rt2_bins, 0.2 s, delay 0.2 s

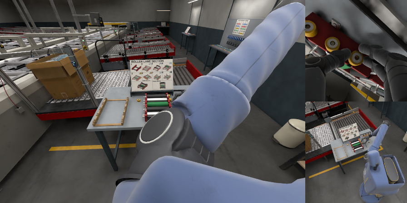R 105 -884 54, 75 13 -65, -52 73 -45, 19, tips 0 -22 177, 15 14 176, -15 24 179. Base. Head -74 37. Camera 72 -93 654, 22 -77 -60, -96 -28 0

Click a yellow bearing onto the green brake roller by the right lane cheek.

0 131 129 128 128 128 128 249 128 128 128 128 128 128 128 128 128 128 128 128 128 128
